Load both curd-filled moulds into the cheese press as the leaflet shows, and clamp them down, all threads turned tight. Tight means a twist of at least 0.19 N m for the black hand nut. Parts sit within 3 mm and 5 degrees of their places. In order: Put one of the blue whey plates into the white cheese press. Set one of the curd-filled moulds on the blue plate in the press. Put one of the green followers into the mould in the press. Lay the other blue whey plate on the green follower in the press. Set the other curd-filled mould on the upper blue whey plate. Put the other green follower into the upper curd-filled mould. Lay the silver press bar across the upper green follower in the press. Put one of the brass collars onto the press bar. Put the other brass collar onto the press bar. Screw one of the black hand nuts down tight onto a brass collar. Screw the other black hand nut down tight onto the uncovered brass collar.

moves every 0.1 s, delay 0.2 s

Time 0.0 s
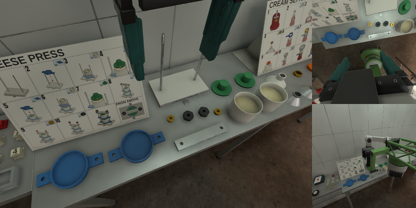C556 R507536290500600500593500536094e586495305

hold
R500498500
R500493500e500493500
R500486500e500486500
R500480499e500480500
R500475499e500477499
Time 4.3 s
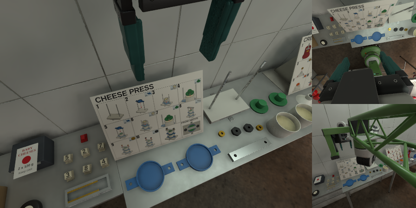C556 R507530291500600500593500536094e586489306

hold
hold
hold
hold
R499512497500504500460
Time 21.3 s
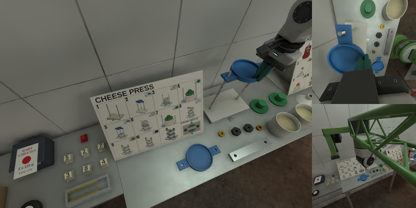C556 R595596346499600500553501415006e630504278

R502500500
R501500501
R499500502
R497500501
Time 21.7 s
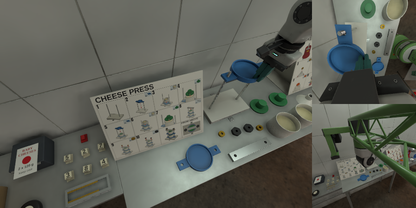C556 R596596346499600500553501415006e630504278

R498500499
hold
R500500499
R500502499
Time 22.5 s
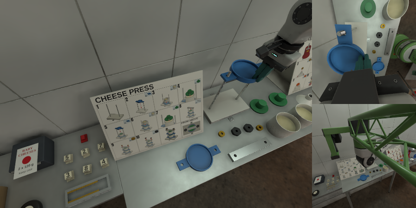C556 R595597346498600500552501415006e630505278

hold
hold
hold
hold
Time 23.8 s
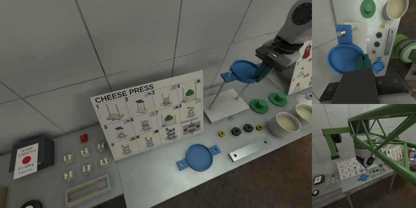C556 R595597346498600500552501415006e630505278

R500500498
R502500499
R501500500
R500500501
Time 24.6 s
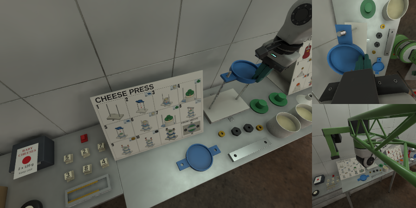C556 R595597346499600500553500415006e630505278

R500502499
R500503500
hold
hold
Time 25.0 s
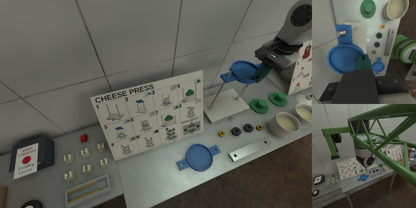C556 R595598346499600500553501415006e630505278

R500500499
hold
R500502500
R499511500
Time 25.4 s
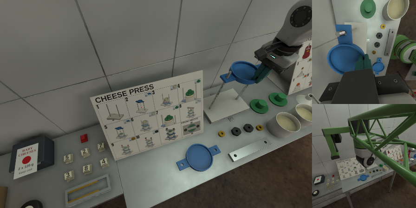C556 R595598346499600500553501415006e630506278

R499522500
R500531500
R500535500
R500538500
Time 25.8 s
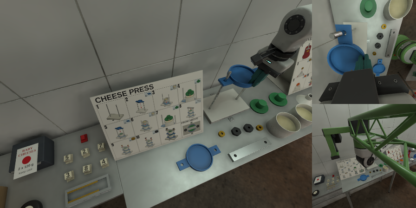C556 R595607346499600500553500415005e629511280

R500538500
R500538500
R500537500
R500537499
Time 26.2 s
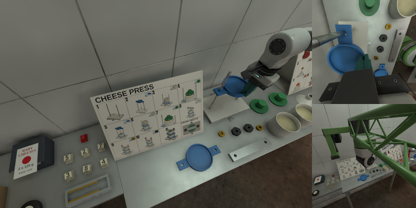C556 R595623346499600500553500415005e628522283

R500538500
R500538500
R500536500
R500531500
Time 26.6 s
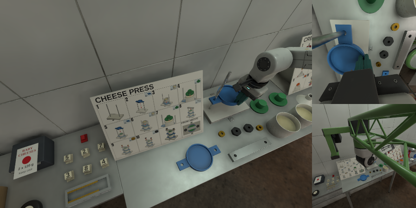C556 R595639346499600500553500415005e625533285

R500526500
R500518500
R500510500
R500504500
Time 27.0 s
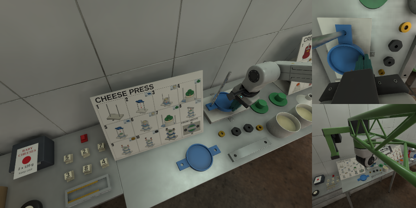C556 R595651346499600500553501415005e623542286

hold
hold
R499500499499500501518
hold
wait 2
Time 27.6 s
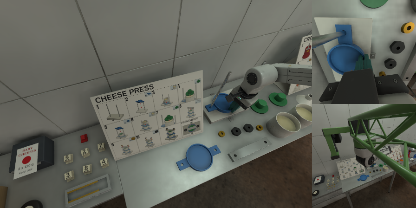C556 R595652346500600501553501415006e622542286

R500499500
hold
hold
hold
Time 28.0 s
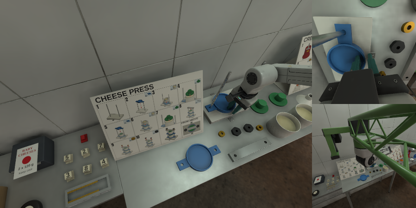C556 R595652346499600500553501415024e622542286

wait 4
R501500500
hold
hold
hold
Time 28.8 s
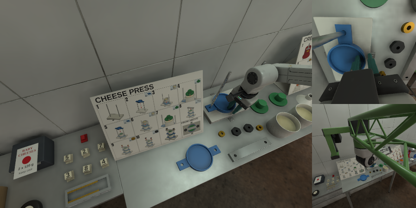C556 R595652346499600500553501415024e622543286

R501490498
R502482495500500499500
R506481486
R510486475500500499503
R518486465e526489470
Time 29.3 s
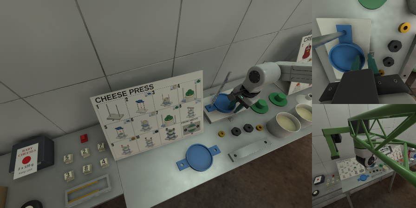C556 R596647344500600500553500415024e625537284

R525485462e530488461
R535484467e527488461
R542483476500501500500e522486465
R547484482e518487468
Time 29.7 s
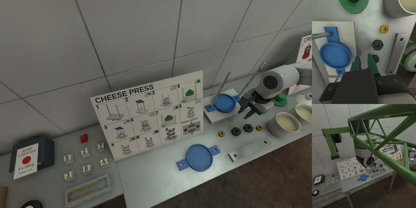C557 R606647329500600501553500415024e638538269

R548486484499501501500
R550488485499501500500
R551490485500501500500
R550494484500501500500
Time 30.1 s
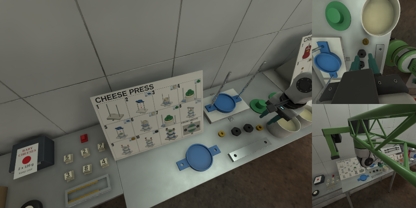C556 R624635323500600500552500414027e643527257

R548496485500502500500
R541498488
R533498490
R522499493
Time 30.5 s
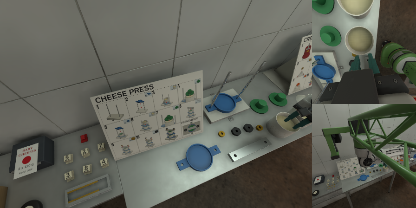C556 R644632316500600500550500413027e646528247

R514499496
hold
R502499499
hold
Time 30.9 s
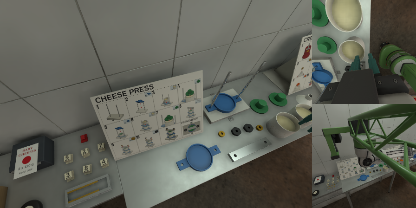C556 R653632314500600500550500413027e647528244

R500500500
hold
hold
hold
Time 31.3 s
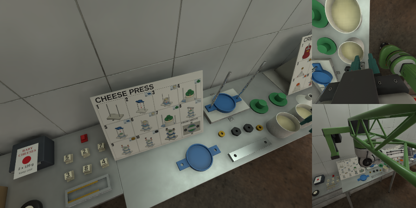C556 R653632314500600500550500413027e647528244

R500508501
R500517501
R500522501
R500522501
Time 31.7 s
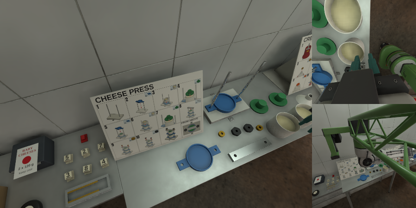C556 R653636314500600500550500413027e646531245

R500521501
R499520500
R500515500
R500509500
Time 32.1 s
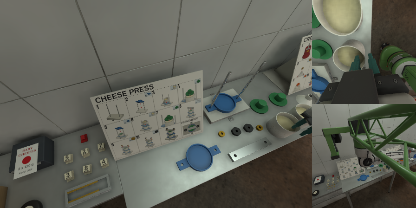C556 R653645314500600500550500413027e645538248

R500504500
hold
hold
R500499500500500500473
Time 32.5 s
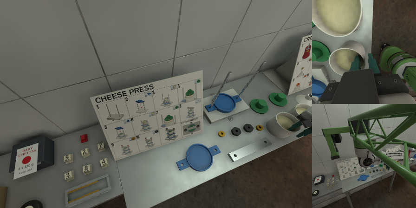C556 R653647314500600500550500413027e644540248

hold
R500500500
hold
hold
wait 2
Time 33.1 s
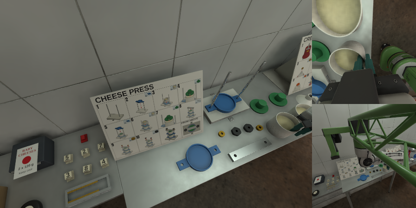C556 R653647314500600500550500413005e644540248

hold
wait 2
R498489500
R494477500
R483468501
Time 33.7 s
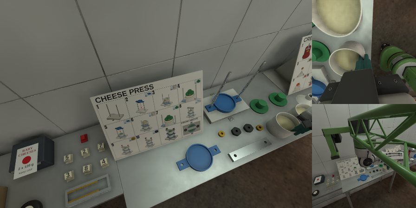C556 R653646314500600500550500413004e644539248

R471465501
R461465502500499501500
R456467502500498501500
R452474502
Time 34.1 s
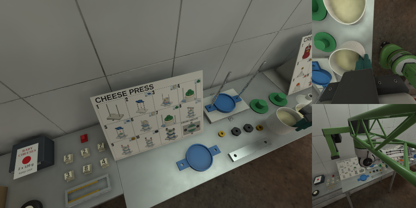C556 R642633315501600500550500413004e646526247

R451481502
R458491502500499500500
R466497502
R475501501501499501500
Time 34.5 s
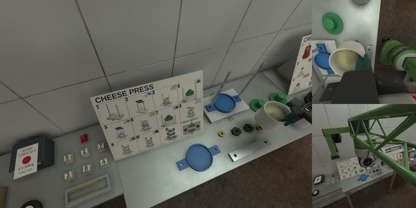C556 R623625316501600500552499414004e644518253

R480501502
R477503506501499501500
R470505512
R469506519
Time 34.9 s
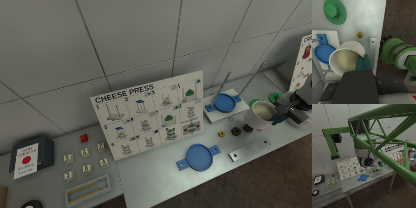C556 R613626317500600500553500415004e643518258

R475506525
R481505529501499501500
R485504531
R487503533
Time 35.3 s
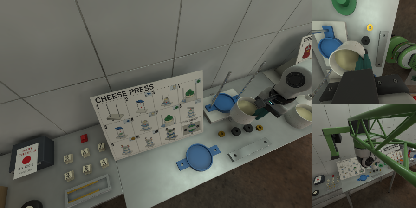C556 R602630327500600500553500415004e637523269

R487503534
R488504531
R489503528
R492502521
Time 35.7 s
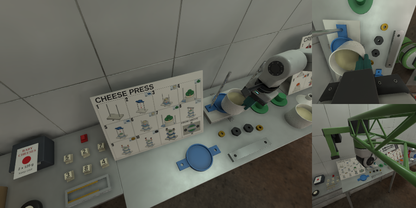C556 R597632340500600500554500416004e630528279

R494500514
R498499506
hold
hold
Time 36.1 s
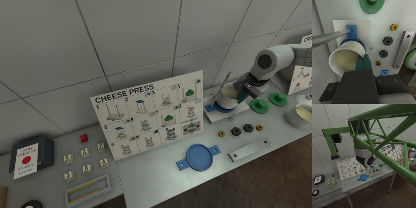C556 R595633347500600500554500416004e627530284

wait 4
R500500500
R499502501500500500500
R499504501
R499504501
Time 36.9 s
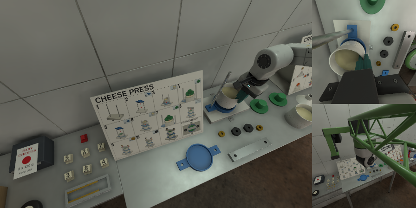C556 R595633347500600500554500416004e626531284

R500504500
R500504500
R500504500
R500504500
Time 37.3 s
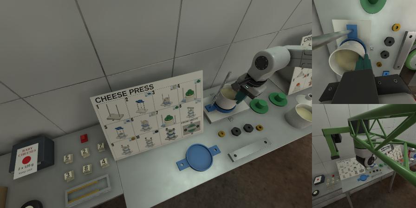C556 R595635347500600500554500416004e626533285

R500504500
R500504500
R500502500
hold
